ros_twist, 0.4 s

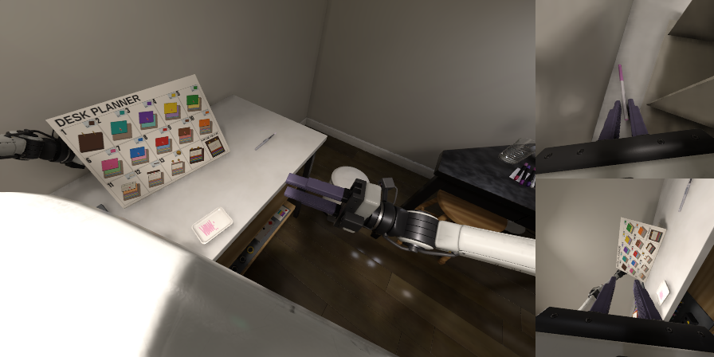R 390 83 1000, 0 100 0, 0 0 -100, 40. L 368 766 817, 60 4 -80, 6 -100 0, 17. Base. Head 24 52. Camera 139 31 1344, 57 25 -78, 41 -91 0

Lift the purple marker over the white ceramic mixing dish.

right_twist: {linear: {x: 0.000, y: 0.000, z: 0.000}, angular: {x: 0.00, y: 0.00, z: 0.00}}
right_gripper: {position: 0.040}
left_twist: {linear: {x: -0.054, y: 0.008, z: 0.039}, angular: {x: 0.00, y: 0.00, z: 0.00}}
left_gripper: {position: 0.017}
cmd_vel: {linear: {x: 0.000, y: 0.000}, angular: {z: 0.000}}
head: {pan: 0.00, tilt: 0.00}
